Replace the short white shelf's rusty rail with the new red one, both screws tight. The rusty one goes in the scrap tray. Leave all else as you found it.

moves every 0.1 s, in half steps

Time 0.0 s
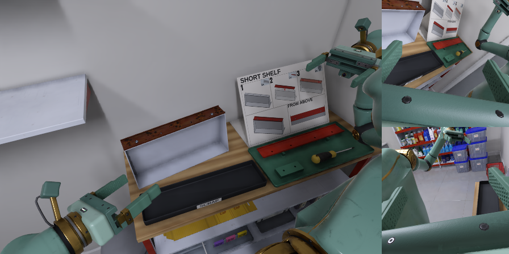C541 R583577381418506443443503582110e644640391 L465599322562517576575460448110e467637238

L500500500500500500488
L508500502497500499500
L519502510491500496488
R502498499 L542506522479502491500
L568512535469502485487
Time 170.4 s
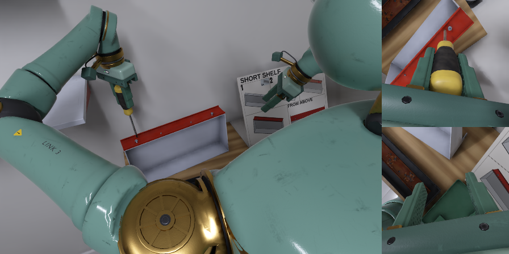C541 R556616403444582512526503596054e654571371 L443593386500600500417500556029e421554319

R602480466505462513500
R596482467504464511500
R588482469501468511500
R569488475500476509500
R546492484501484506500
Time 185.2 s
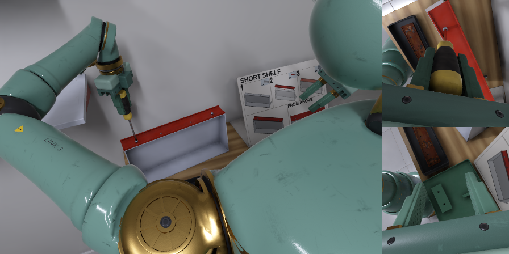C541 R582611395433574496494500600054e673569349 L441599388500600500536500593029e421553319

L501504502501620502500
L501504502500620500500
L501504502500620500500
L503504501500620500500
L503504501500620500500
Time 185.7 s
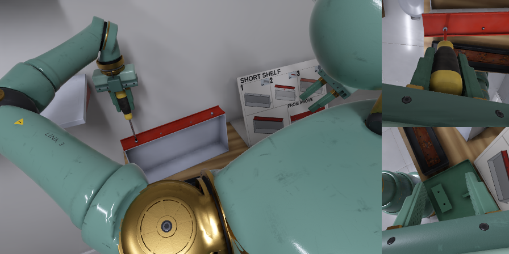C541 R582611395433574496494500600054e673569349 L441599388500600500600500510029e422550319

L502504499500620500500
L502504499502620499500
L502504499502620499500
L502504499500620500500
L502504499500620500500
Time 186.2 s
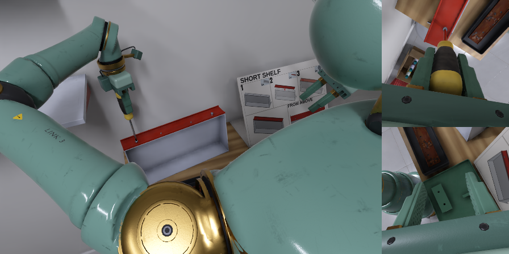C541 R582610395433574496494500600054e673569349 L442599388500600500554500416029e423547319

L501504497500620500500
L501504497502620499500
L501504497502618499500
L499506498500618500500
L499504498500612500500
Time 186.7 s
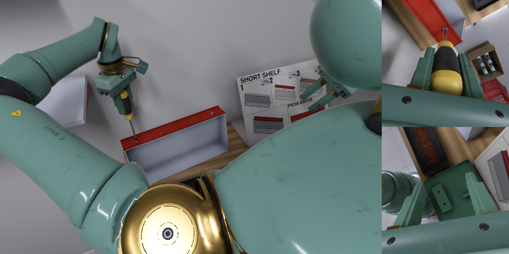C541 R582610394433574496494500600054e673569349 L442599388500600500450500413029e423544318

L499496498500572500500
L500490500500520500500
L500488500500456500500
L501492502500408500500
L501498502500386500500
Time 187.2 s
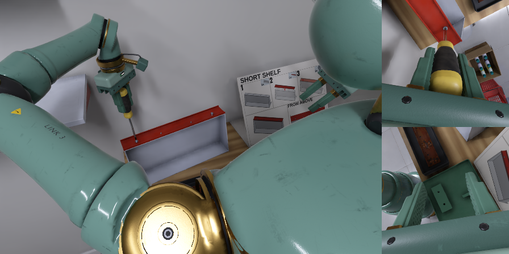C541 R582610395433574496494500600054e673569349 L442598388500600500473500404029e423543319

L500500500502382499500
L500500500502382499500
L500498500500382500500
L500498500499382498500
L498498501500382500500
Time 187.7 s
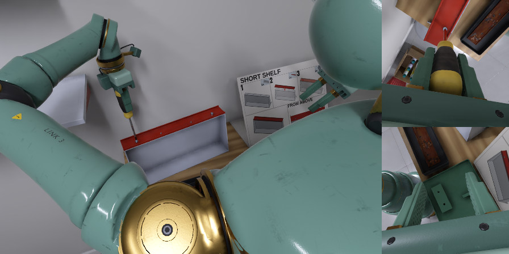C541 R582610395433574496494500600054e673569349 L442598388500600500565500424029e423546319

L497500499500382500500
L497500499500382500500
L499498498500382500500
L499498498500382500500
L499498498500382500500e499502498
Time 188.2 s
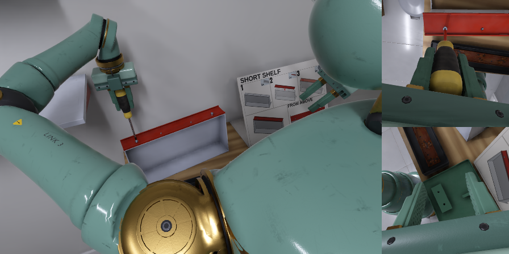C541 R582611395433574496494500600054e673569349 L441598388500600501597500524029e422549319

L499500498499382498500
L499500498499382498500
L499498498500382500500
L498498497500382500500
L500498496499382498500
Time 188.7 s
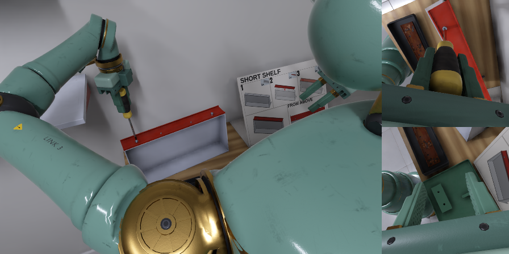C541 R582610395433574496494500600054e673569349 L441598388500600501513499599029e421552319

L501500497499382498500
L501500497500382500500
L503500496497382499500
L503498496499390498500
L502498499500430500500
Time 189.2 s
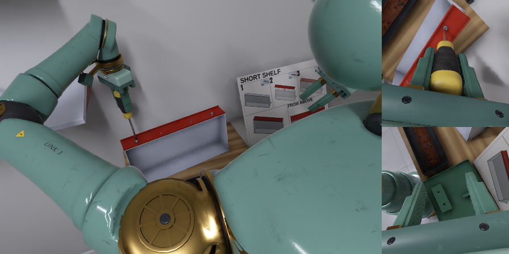C541 R582611395433574496494500600054e673569349 L441598387500600500421500562029e421556320

L500500500500474500500
hold
hold
L501498497500500500500
L500500496
L498508497
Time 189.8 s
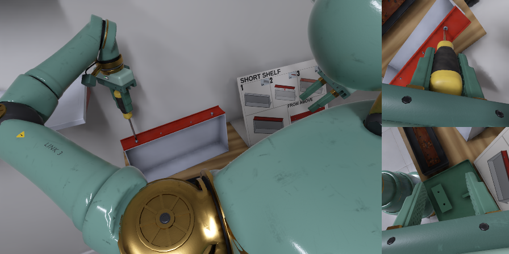C541 R582611395433574496494500600054e673569349 L441598387500600500418500558029e421556320

L499512498500508500500
L500508500500548500500
L500504500500592500500
L499504503500614500500
L499504503500620500500
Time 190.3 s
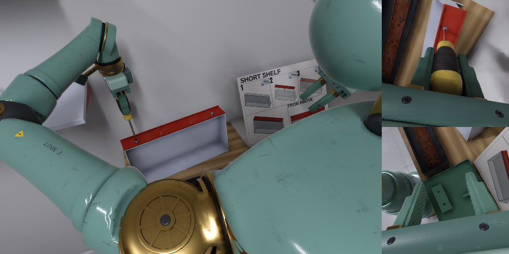C541 R582610395433574496494500600054e673569349 L441599387500600501451499587029e421555319

L501504502500620500500
L501504502501620502500
L501504502501620502500
L501504502500620500500
L501504502500620500500
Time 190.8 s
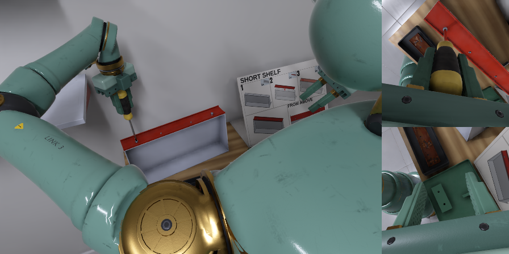C541 R582611395433574496494500600054e673569349 L441599388500600500565500576029e422551319

L503504501500620500500
L503504501500620500500
L502504499500620500500
L502504499500620500500
L502506499500620500500
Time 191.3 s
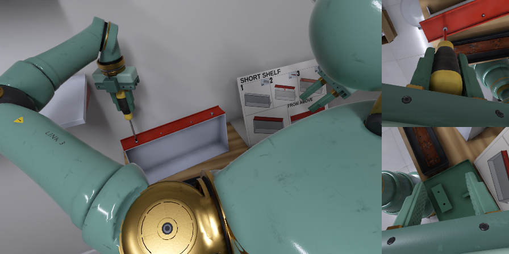C541 R582611395433574496494500600054e673569349 L442599388500600500599500488029e422548319

L502506499500620500500
L502506499500620500500
L501506497500618500500
L501504497500618500500
L499506498500620500500
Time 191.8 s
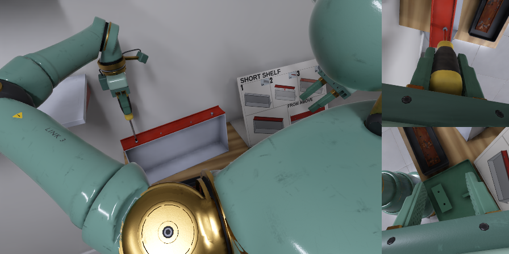C541 R582611395433574496494500600054e673569349 L442599388500600500524500403029e423545319

L499506498500620500500
L499506498500620500500
L499504498500612500500
L499496498500572500500
L499490498500520500500
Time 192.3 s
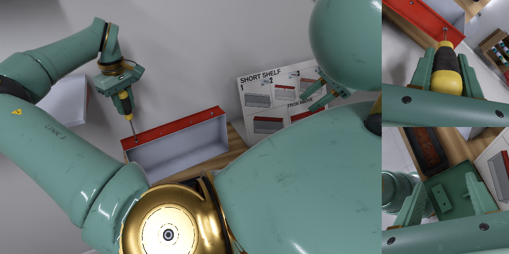C541 R582611395433574496494500600054e673569349 L442599388500600500437500422029e423543318

L500488500500456500500
L501494502500408500500
L501498502500386500500
L500498500502382499500
L500500500502382499500
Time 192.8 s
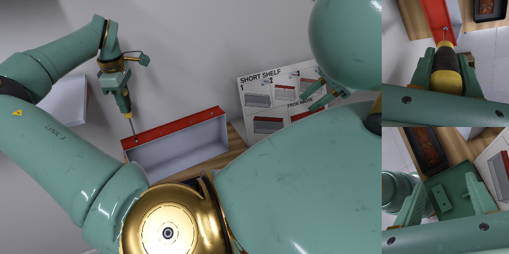C541 R582611395433574496494500600054e673569349 L442598388500600500505500400029e423544318

L498500501500382500500
L498498501500382500500
L500498500500382500500
L500498500500382500500
L497500499499382498500
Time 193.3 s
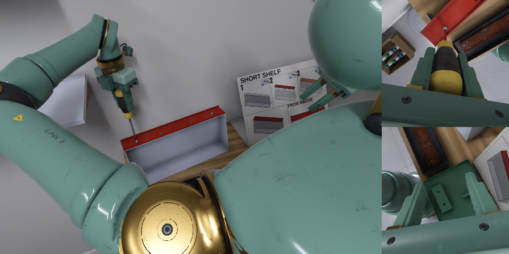C541 R582611395433574496494500600054e673569349 L442598388500600500591500459029e423547319

L497500499500382500500
L497498499500382500500
L499498498500382500500
L499498498500382500500
L500500496500382500500
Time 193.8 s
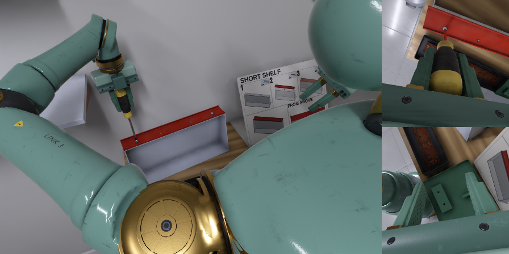C541 R582611395433574496494500600054e673569349 L441598388500600500578500563029e422551319

L500500496499382498500
L499500498499382498500
L499498498499382498500
L501498497500382500500e498508501
L503498496500382500500
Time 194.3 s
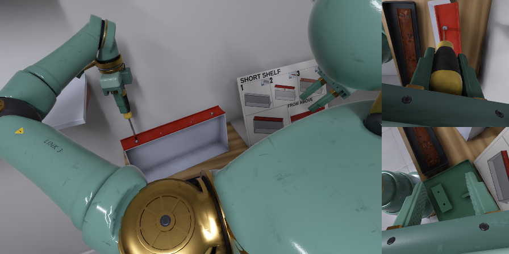C541 R582611395433574496494500600054e673569349 L441598388500600500490500600029e421554319

L503500496499382498500
L501500497499390498500
L500500500499430498500
L502498499
L501498497500496500500
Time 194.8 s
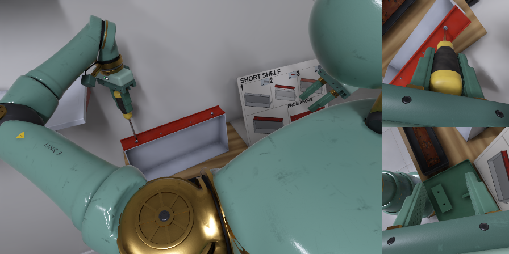C541 R582611395433574496494500600054e673568349 L441598388501600500418500558029e421557320

hold
hold
hold
L497502499
L499508498
L499512498500508500500
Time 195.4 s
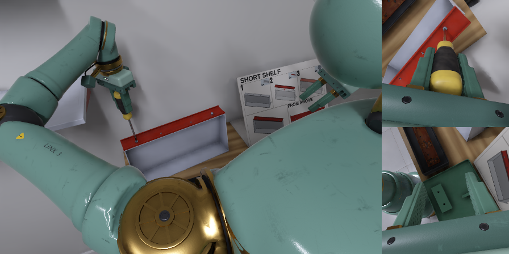C541 R582611395433574496494500600054e673568349 L441599387500600500418500558029e421557319

L500508500501548502500
L498504501501592502500
L497504502501614502500
L497504504500620500500
L499504503501620502500
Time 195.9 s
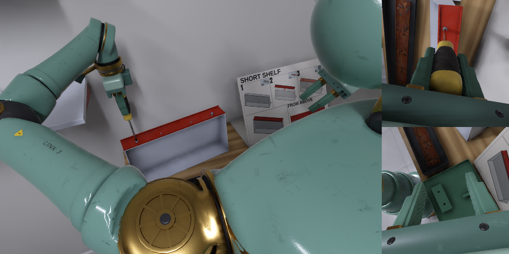C541 R582611395433574496494500600054e673568349 L441600388501600500482500598029e421555319

L501504502501620502500
L501504502501620502500
L501506502501620502500
L501504502501620502500
L501504502500618500500
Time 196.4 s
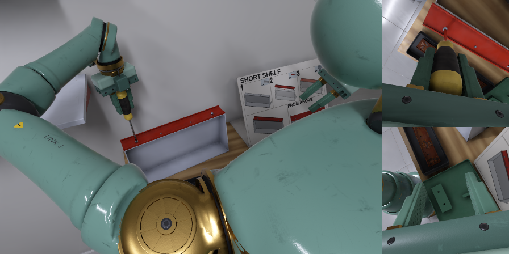C541 R582611394433574496494500600054e673568349 L441600388500600500580500560029e422551319

L501504502500620500500
L501504502501620502500
L502506499503620501500
L502506499503618501500
L500506500500620500500
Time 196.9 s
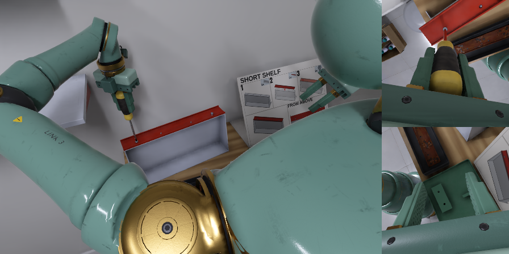C541 R582610394433574496494500600054e673568349 L442600388500600501590500457029e422548319

L500506500500620500500
L502506499500620500500
L501506497501620502500
L499506498502620499500
L499506498500620500500
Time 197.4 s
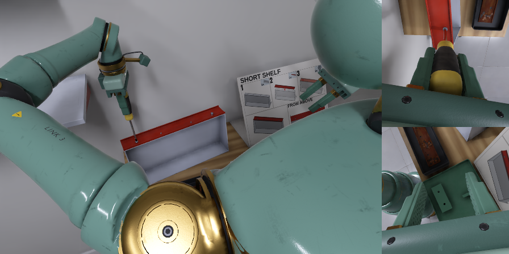C541 R582610394433574496494500600054e673568349 L442600388500600500513500401029e423545319

L499506498500620500500
L499504498500612500500
L497496499500570500500
L499490498500518500500
L500488500500456500500
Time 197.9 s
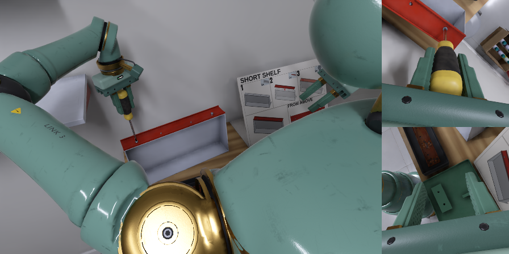C541 R582611395433574496494500600054e673568349 L442599388500600500435500424029e423543318

L500494500501408502500
L501498502500386500500
L500500500502382499500
L500498500502384499500
L500498500500382500500
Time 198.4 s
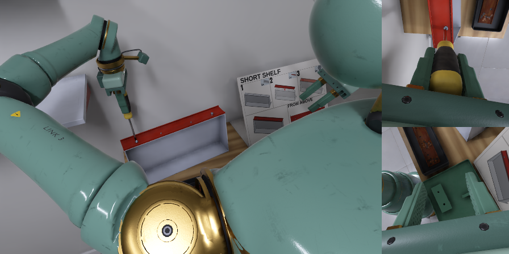C541 R582611395433574496494500600054e673568349 L442598388500600501527501404029e423545318

L500498500499382498500
L498500501500382500500
L498500501500382500500
L498498501500382500500
L497498499500382500500
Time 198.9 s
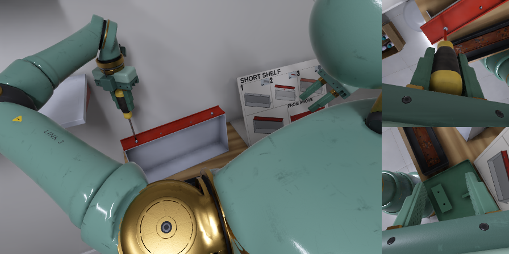C541 R582611395433574496494500600054e673568349 L441598388500600500595500469029e422548319

L499500498500382500500
L499498498500382500500
L498500497499382498500
L498498497499382498500e498504497
L499500498500382500500
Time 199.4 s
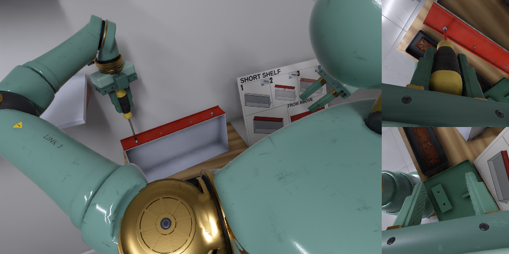C541 R582611395433574496494500600054e673569349 L441598388500600500571500571029e422551319

L501498497500382500500
L501498497499382498500
L500500496499382498500
L501498497497382499500
L501498497498382501500
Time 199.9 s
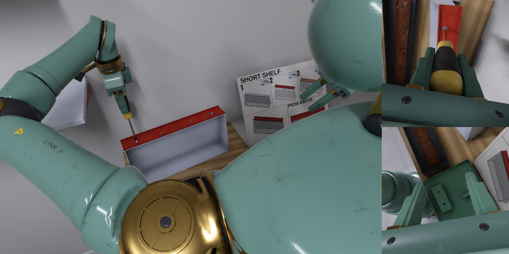C541 R582610395433574496494500600054e673569349 L441598388500600500459500591029e421554319

L502500499500390500500
L501500497500430500500
L501498497499474498500
hold
L502500499500500500500
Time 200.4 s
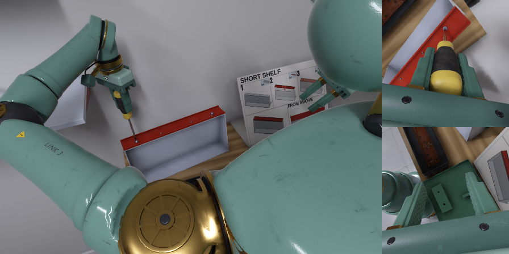C541 R582611395433574496494500600054e673569349 L441598387500600500418500558029e421556320

hold
hold
L499506498
L499514498500508500500
L500510500500544500500
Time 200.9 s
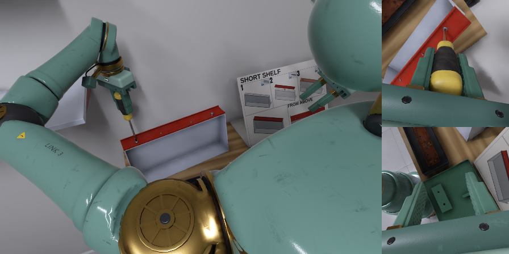C541 R582611395433574496494500600054e673569349 L441599387500600500419500558029e421557319

L500504500501584502500
L498504501501606502500
L499504503500610500500
L499504503500610500500
L499504503500610500500
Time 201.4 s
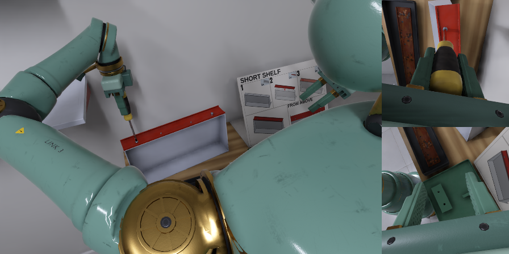C541 R582611395433574496494500600054e673569349 L441600388500600500486500599029e421554319

L499504503500610500500
L501504502501610502500
L501504502503610501500
L501504502502610499500
L501504502500610500500
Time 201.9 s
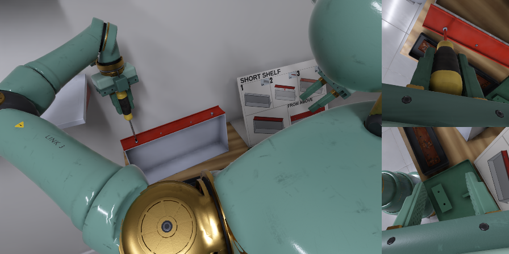C541 R582610394433574496494500600054e673569349 L441600388500600500583500556029e422551319

L501504502501610502500
L502504499501610502500
L500504500502610499500
L500504500500610500500
L502504499500610500500
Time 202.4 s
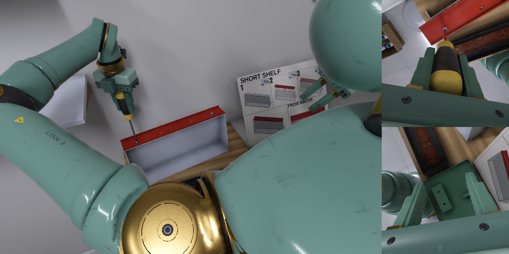C541 R582610394433574496494500600054e673569349 L442600388500600500595500469029e422548319

L502504499501610502500
L502504499501604502500
L500504500500568500500
hold
hold
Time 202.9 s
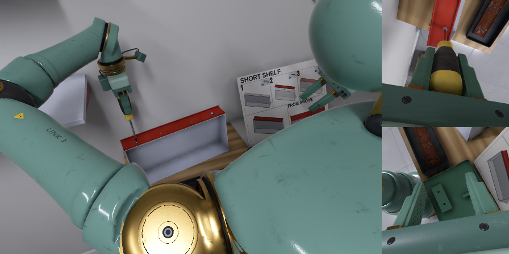C541 R582610395433574496494500600054e673569349 L442600388500600500546500411029e423546319

hold
L499504498502552499500
L499504498503594501500
L499504498501572502500
L500504500500530500500
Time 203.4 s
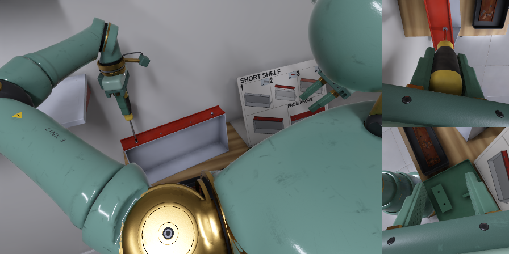C541 R582610394433574496494500600054e673569349 L442600388500600500506500400029e423545319

hold
hold
L500504500500490500500
L500504500500476500500
L500498500500480500500
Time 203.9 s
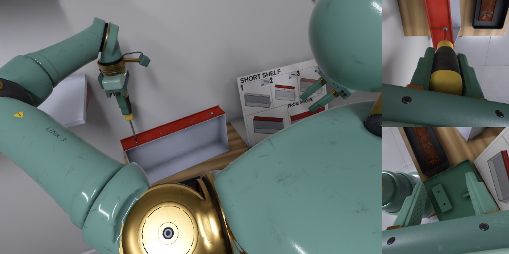C541 R582610395433574496494500600054e673569349 L442600388500600500512500401029e423545319

L500490500
L500476500502496499500
L505466502500490500500
L517468506500474500500
L532478512500454500500
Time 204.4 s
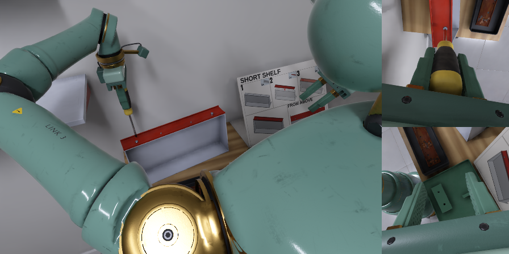C541 R582610395433574496494500600054e673569349 L443594389500600500525500403029e424543320

L546490520500428500500
L558496525500408500500
L566498527500398500500
L567498529500394500500
L567500529500392500500
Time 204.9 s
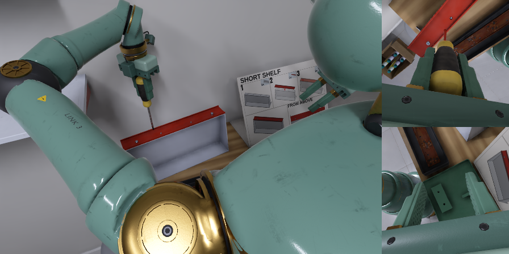C541 R582611395433574496494500600054e673569349 L457593395500600500583500444029e431543329

L567498529500392500500
L568498528502392499500
L568498528502392499500
L567498529499392498500
L567500529499392498500
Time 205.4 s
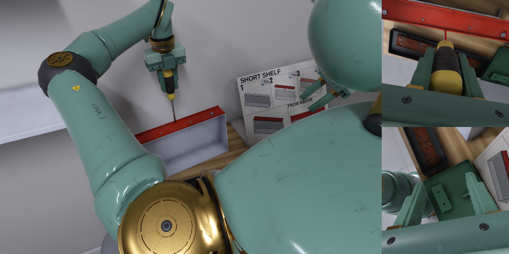C541 R582610395433574496494500600054e673569349 L476593404500600500587500549029e443546341

L569500530500392500500
L568498528500392500500
L567498529500392500500
L567498529500392500500
L568500528500392500500
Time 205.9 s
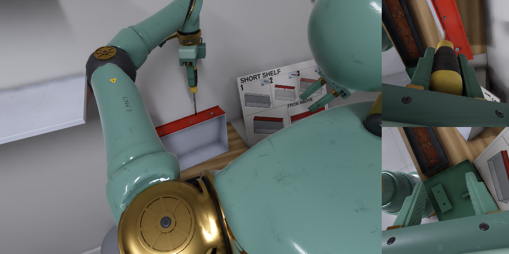C541 R582611395433574496494500600054e673569349 L495592413500600500505500600029e459548351

L566498527500396500500
L558500525500406500500
L548498521499422498500
L533498514500446500500
L520498507500468500500
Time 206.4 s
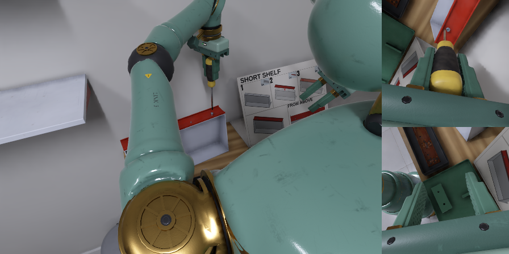C541 R582611395433574496494500600054e673569349 L509592419500600500433500575029e476550356

L508500502502486499500
hold
hold
L499498498
L499498498500498500500
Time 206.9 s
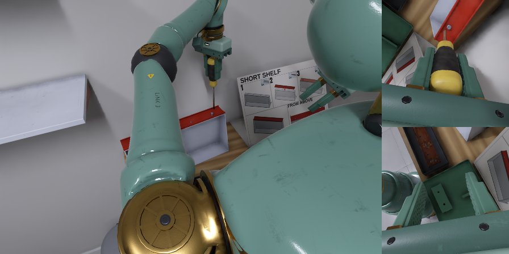C541 R582611395433574496494500600054e673569349 L510592419500600501429500570029e477550356

L497506502498482501500
L494516506498466501500
L494518506498460501500
L495514503500458500500
L497508502500458500500
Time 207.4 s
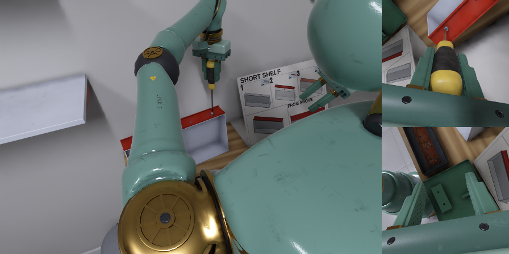C541 R582611395433574496494500600054e673569349 L509596421500600500412500547029e478553357

L497504499500460500500
L499506498500476500500
L500510500500492500500
L500510500
L499510498500504500500
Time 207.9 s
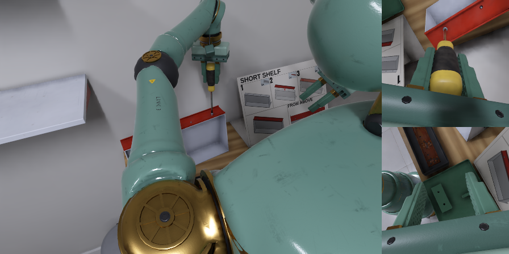C541 R582611395433574496494500600054e673569349 L508598421500600500405500530029e477555357

L499508498500526500500
L497506499500552500500
L497506499500582500500
L497506499500604500500
L498506501500614500500
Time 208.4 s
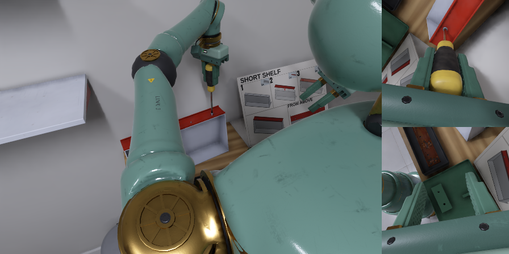C541 R582611395433574496494500600054e673569349 L508598421500600501435500576029e476554357

L498506501500616500500
L498506501500618500500
L498506501500618500500
L500506500500616500500
L500506500500616500500
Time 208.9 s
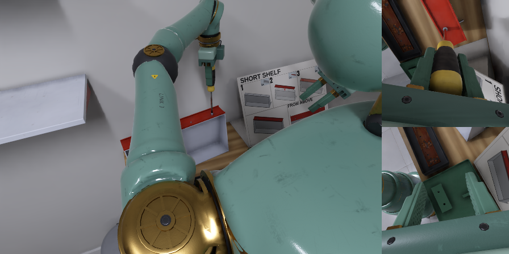C541 R582611395433574496494500600054e673569349 L508598422500600500536500593029e477551356

L500506500500616500500
L500506500500618500500
L502508499500618500500
L502508499501616502500
L502508499500616500500
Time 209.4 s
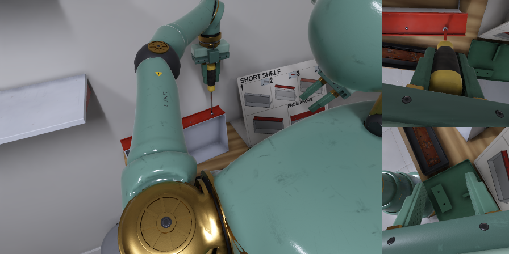C541 R582610395433574496494500600054e673569349 L508598422500600500599500514029e479549356

L500508500500618500500
L502508499500618500500
L502508499500616500500e503504501
L501508497500616500500e497506499
L499508498500616500500
